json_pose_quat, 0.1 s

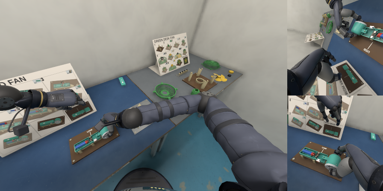R 345 173 46, -24 40 -89, 84 54 2, 43, tips 14 18 124, 24 75 125, 6 76 125, -10 43 56, -22 42 50. L 439 319 125, 43 16 -89, -35 94 0, 29, tips 15 -16 124, 15 -77 125, 6 -44 74, -10 -40 66, -22 -39 59. Base. Camera 131 -3 505, 70 -3 -72, -4 -100 0
{"right": {"position": [0.345, 0.173, 0.046], "rotation": [0.205, -0.467, -0.852, -0.121], "gripper": 0.043, "thumb": [0.014, 0.018, 0.124], "index": [0.024, 0.075, 0.125], "middle": [0.006, 0.076, 0.125], "ring": [-0.010, 0.043, 0.056], "little": [-0.022, 0.042, 0.050]}, "left": {"position": [0.439, 0.319, 0.125], "rotation": [0.230, -0.173, 0.957, 0.041], "gripper": 0.029, "thumb": [0.015, -0.016, 0.124], "index": [0.015, -0.077, 0.125], "middle": [0.006, -0.044, 0.074], "ring": [-0.010, -0.040, 0.066], "little": [-0.022, -0.039, 0.059]}, "base": [0.000, 0.000, 0.000]}

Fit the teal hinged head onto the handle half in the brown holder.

{"right": {"position": [0.345, 0.173, 0.045], "rotation": [0.204, -0.467, -0.852, -0.121], "gripper": 0.028, "thumb": [0.015, 0.027, 0.123], "index": [0.024, 0.070, 0.124], "middle": [0.006, 0.072, 0.124], "ring": [-0.011, 0.043, 0.055], "little": [-0.021, 0.042, 0.050]}, "left": {"position": [0.446, 0.310, 0.123], "gripper": 0.032, "thumb": [0.015, -0.013, 0.124], "index": [0.015, -0.081, 0.125], "middle": [0.007, -0.044, 0.074], "little": [-0.021, -0.039, 0.059]}}
